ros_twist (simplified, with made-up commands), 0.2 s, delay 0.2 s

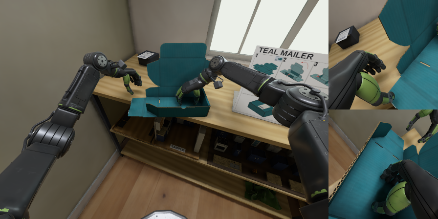R 595 -141 877, 1 0 -100, 10 99 0, 56, tips 15 11 125, 21 81 126, 4 82 125, -13 83 121, -28 85 109. L 660 121 931, -2 -26 -97, -89 45 -10, 56, tips 15 -11 125, 21 -82 125, 4 -83 126, -13 -83 122, -28 -85 109. Base. Camera 101 -2 1312, 72 -3 -69, -4 -100 0

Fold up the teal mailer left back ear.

right_twist: {linear: {x: 0.001, y: -0.003, z: -0.001}, angular: {x: 0.00, y: 0.00, z: 0.00}}
right_gripper: {position: 0.056}
right_thumb: {thumb_x: 0.000, thumb_y: 0.000, thumb_z: 0.000}
right_index: {index_x: 0.000, index_y: 0.000, index_z: 0.000}
right_middle: {middle_x: -0.005, middle_y: 0.005, middle_z: -0.003}
right_ring: {ring_x: 0.000, ring_y: 0.000, ring_z: 0.000}
right_little: {little_x: 0.000, little_y: 0.000, little_z: 0.000}
left_twist: {linear: {x: -0.083, y: -0.086, z: -0.032}, angular: {x: 0.07, y: 0.00, z: -0.13}}
left_gripper: {position: 0.056}
left_thumb: {thumb_x: 0.000, thumb_y: 0.000, thumb_z: 0.000}
left_index: {index_x: 0.000, index_y: 0.000, index_z: 0.000}
left_middle: {middle_x: 0.000, middle_y: 0.000, middle_z: 0.000}
left_ring: {ring_x: 0.000, ring_y: 0.000, ring_z: 0.000}
left_little: {little_x: 0.000, little_y: 0.000, little_z: 0.000}
cmd_vel: {linear: {x: 0.000, y: 0.000}, angular: {z: 0.00}}
